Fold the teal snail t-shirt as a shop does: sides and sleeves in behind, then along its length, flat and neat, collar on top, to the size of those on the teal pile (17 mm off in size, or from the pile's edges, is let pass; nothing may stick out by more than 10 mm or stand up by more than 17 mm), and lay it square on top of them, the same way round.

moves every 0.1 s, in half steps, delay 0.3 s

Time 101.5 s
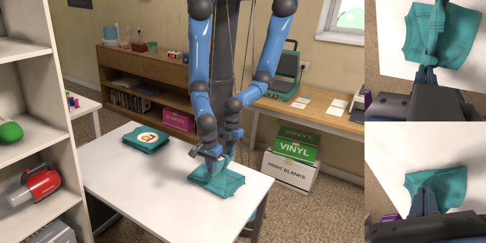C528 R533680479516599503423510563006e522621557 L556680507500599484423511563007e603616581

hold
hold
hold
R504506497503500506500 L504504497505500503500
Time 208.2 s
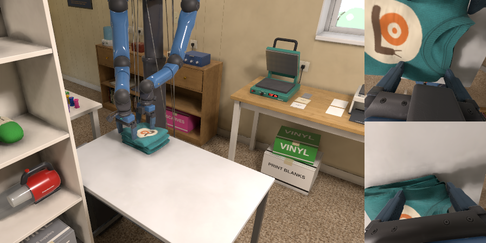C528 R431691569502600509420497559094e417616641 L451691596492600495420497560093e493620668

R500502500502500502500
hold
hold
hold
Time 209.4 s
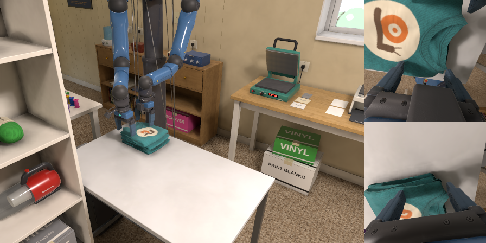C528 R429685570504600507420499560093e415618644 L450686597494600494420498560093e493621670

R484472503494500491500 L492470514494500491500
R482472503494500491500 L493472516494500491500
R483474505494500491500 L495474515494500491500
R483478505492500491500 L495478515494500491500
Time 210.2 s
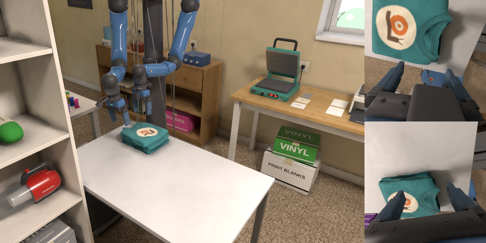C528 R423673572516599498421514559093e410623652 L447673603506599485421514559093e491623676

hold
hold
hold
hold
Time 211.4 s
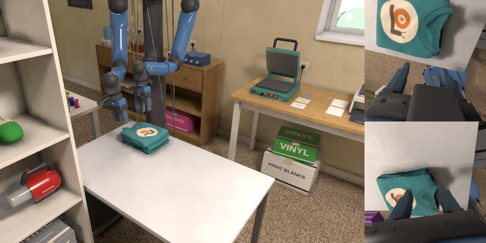C528 R425675576517598496421517559052e410626657 L450671607508598483421517559070e492625680

R519522527498502502500 L520496521502500502500
R521522527 L520496521
R521522527498500502500 L520496521
R519520523496500503500 L518496519
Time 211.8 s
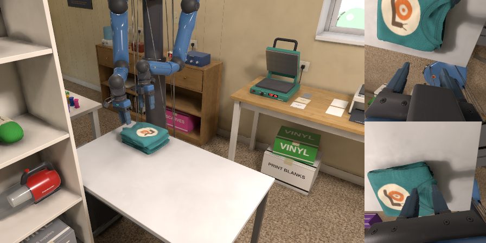C528 R429680582516599494421516559030e411628664 L454670612508598483421516559070e496627685

R517518523 L515496517
R516516521498500500500 L515496517500500502500
R514514518498500502500 L513498516
R511512514 L510498510
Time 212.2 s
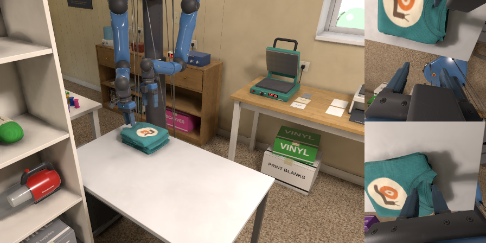C528 R433685587514599492421516559030e412630670 L458669616507598484421515559070e499629689

R506506509 L505498505
R502502502
L500500500
hold
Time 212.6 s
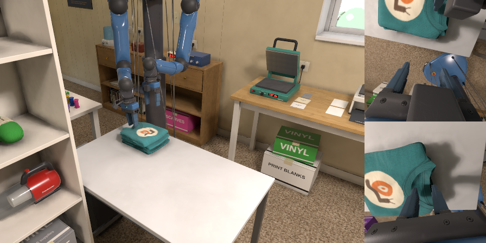C528 R436688591512599491420515559030e412631674 L461669619506599484421514559070e502630692

hold
R498504502500500502500
R498508502
R498510502503500504500
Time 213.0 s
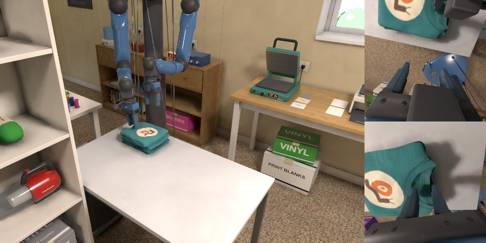C528 R436688591513599491421515559030e412631674 L461669619506599484421514559070e502630692

R496512501503500506500
R498512500503500504500
R498510500502500502496
R500504500500500500500
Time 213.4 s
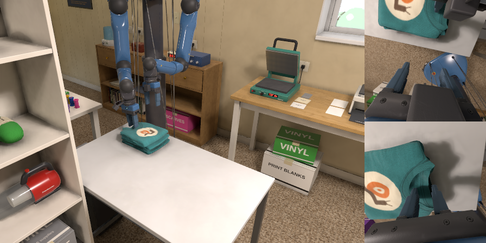C528 R436690591510599493420513559030e412631674 L461669619506599484421514559070e502630692

R502502500498500498492
R504500499497500496500
R504500497497500496488
R504500497497500496500
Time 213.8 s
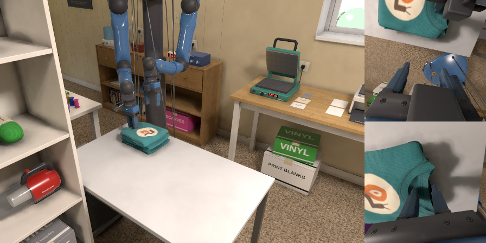C528 R436691591509599493420512559030e413630673 L461669619506599484421514559070e502630692

R504500497497500496495
R504500497497500496500
R504498497497500496496
R504498497497500494500
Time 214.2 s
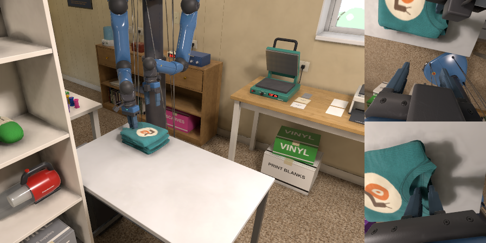C528 R436692590512599491420515559014e412631674 L461669619506599484421514559070e502630692

R506498497495500493495
R506496497495500493495
R504496497495500493500
R502498498495500495500
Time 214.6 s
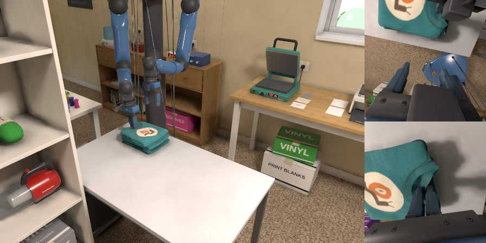C528 R437692590516598489421519558004e412631674 L461669619506599484421514559070e502630692

R502498500497500496500
R500498500497500496500
R500498500497500496500
hold
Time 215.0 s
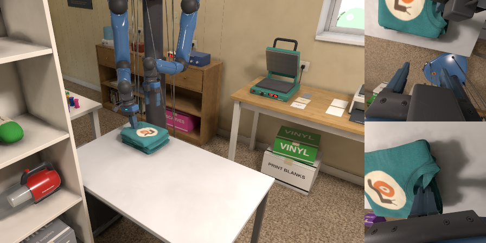C528 R438691589520597485422525557003e411631676 L461669619506599484421514559070e502630692

hold
R500498500
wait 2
R500496500497500496500
R498492500495500493500
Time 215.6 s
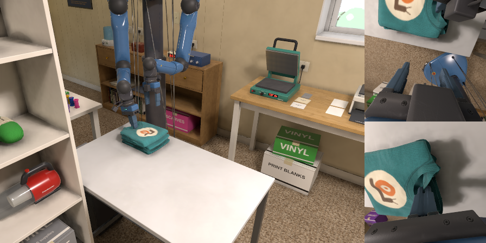C528 R438690589522596484422527557003e411631677 L461669619506599484421514559070e502630692

R496492503492500489500
R494492503492500489500
R494492503492500487500
R494494503491500485500
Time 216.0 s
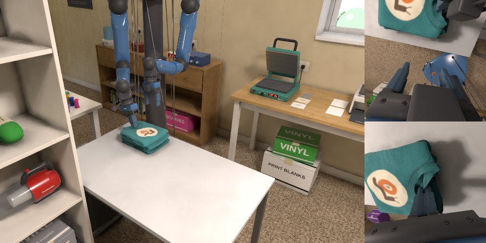C528 R438689589525595481424531556003e411632678 L461669619506599484421514559070e502630692

R494496503489500486500
R492498501489500486500
R492498501490500488500
R494496501492502489500
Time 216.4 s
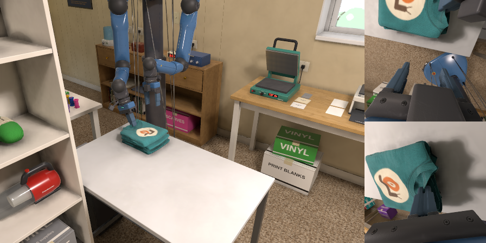C528 R437688590535590475427543554003e409632683 L461669619506599484421514559070e502630692

R496498503495502493500
R498498500498500498500
hold
R500500500
